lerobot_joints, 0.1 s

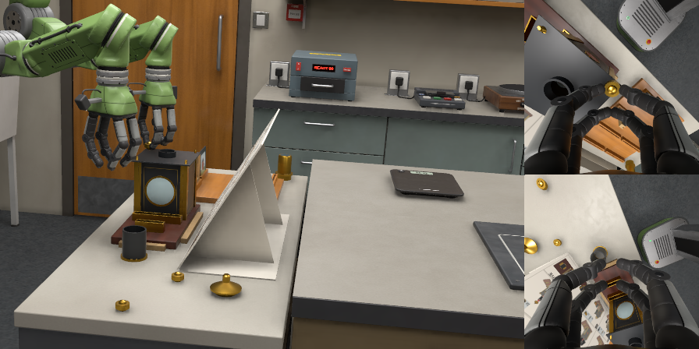R joints 23 -20 82 48 124 143 -54, 458 -354 199, 0 0 -100, -91 42 0, 14, tips 18 -15 147, 18 15 147, -18 14 146, -18 -15 147. L joints -29 -8 67 48 52 -137 31, 468 -18 168, 0 0 -100, -64 77 0, 18, tips 18 17 146, 18 -17 146, -18 -6 142, -18 5 142. Torso joints 818. Base. Camera 863 -1707 543, -8 97 -25, 99 9 6
{"right_j1.pos": 22.6, "right_j2.pos": -19.7, "right_j3.pos": 81.6, "right_j4.pos": 48.5, "right_j5.pos": 123.6, "right_j6.pos": 143.2, "right_j7.pos": -54.1, "right_grip.pos": 11, "right_thumb_x.pos": 18.4, "right_thumb_y.pos": -15.2, "right_thumb_z.pos": 146.7, "right_index_x.pos": 18.4, "right_index_y.pos": 14.7, "right_index_z.pos": 146.6, "right_middle_x.pos": -18.4, "right_middle_y.pos": 14.5, "right_middle_z.pos": 146.5, "right_ring_x.pos": -18.4, "right_ring_y.pos": -14.7, "right_ring_z.pos": 146.6, "left_j1.pos": -29.3, "left_j2.pos": -7.7, "left_j3.pos": 67.1, "left_j4.pos": 48.1, "left_j5.pos": 51.9, "left_j6.pos": -137.4, "left_j7.pos": 31.3, "left_grip.pos": 14, "left_thumb_x.pos": 18.0, "left_thumb_y.pos": 17.2, "left_thumb_z.pos": 146.0, "left_index_x.pos": 18.4, "left_index_y.pos": -16.6, "left_index_z.pos": 145.9, "left_middle_x.pos": -18.4, "left_middle_y.pos": -6.2, "left_middle_z.pos": 141.9, "left_ring_x.pos": -18.4, "left_ring_y.pos": 5.5, "left_ring_z.pos": 141.9, "t1.pos": 818.5, "forward.pos": 0.0, "left.pos": 0.0, "turn_left.pos": 0.0}

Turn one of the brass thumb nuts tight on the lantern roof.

{"right_j1.pos": 22.6, "right_j2.pos": -19.7, "right_j3.pos": 81.7, "right_j4.pos": 48.5, "right_j5.pos": 123.6, "right_j6.pos": 143.2, "right_j7.pos": -54.2, "right_grip.pos": 11, "right_thumb_x.pos": 18.4, "right_thumb_y.pos": -15.3, "right_thumb_z.pos": 146.8, "right_index_x.pos": 18.4, "right_index_y.pos": 15.0, "right_index_z.pos": 146.7, "right_middle_x.pos": -18.4, "right_middle_y.pos": 14.8, "right_middle_z.pos": 146.6, "right_ring_x.pos": -18.4, "right_ring_y.pos": -15.1, "right_ring_z.pos": 146.7, "left_j1.pos": -29.9, "left_j2.pos": -4.8, "left_j3.pos": 62.2, "left_j4.pos": 51.4, "left_j5.pos": 53.2, "left_j6.pos": -139.1, "left_j7.pos": 5.2, "left_grip.pos": 2, "left_thumb_x.pos": 18.1, "left_thumb_y.pos": 2.3, "left_thumb_z.pos": 139.9, "left_index_x.pos": 18.4, "left_index_y.pos": 3.5, "left_index_z.pos": 137.8, "left_middle_x.pos": -18.4, "left_middle_y.pos": 1.1, "left_middle_z.pos": 137.9, "left_ring_x.pos": -18.4, "left_ring_y.pos": -1.7, "left_ring_z.pos": 138.0, "t1.pos": 818.5, "forward.pos": -0.1, "left.pos": 0.0, "turn_left.pos": 0.0}
